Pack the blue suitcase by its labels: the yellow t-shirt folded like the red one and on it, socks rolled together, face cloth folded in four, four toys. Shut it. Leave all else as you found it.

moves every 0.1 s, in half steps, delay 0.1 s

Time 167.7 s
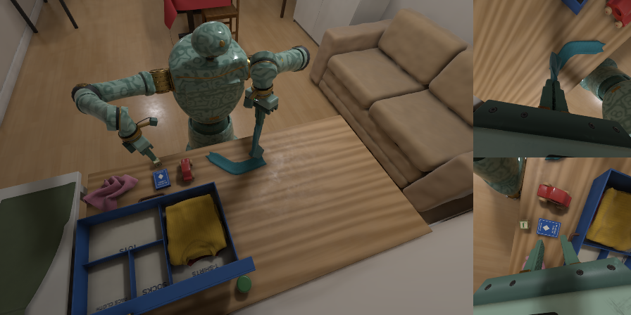C556 R424680372517598502572489432033e363646417 L528650389506599488433513573003e567621449

hold
hold
hold
hold
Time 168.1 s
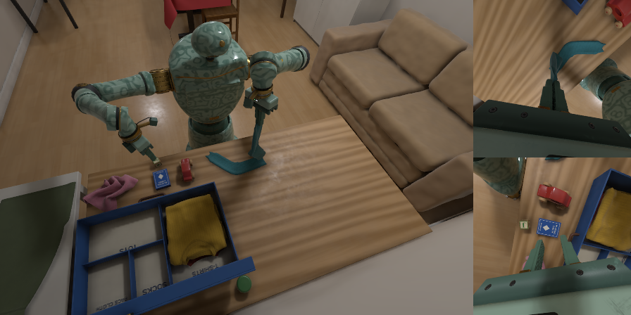C556 R424680372517598502572489432033e363646417 L528650389506599488433513573003e567621449

hold
hold
hold
hold
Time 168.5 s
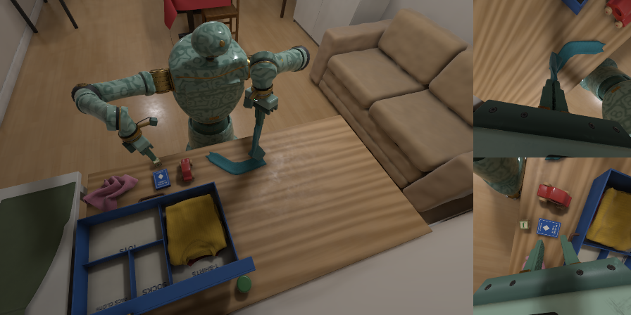C556 R424680372517598502572489432033e363646417 L528650389506599488433513573003e567621449

hold
hold
hold
hold
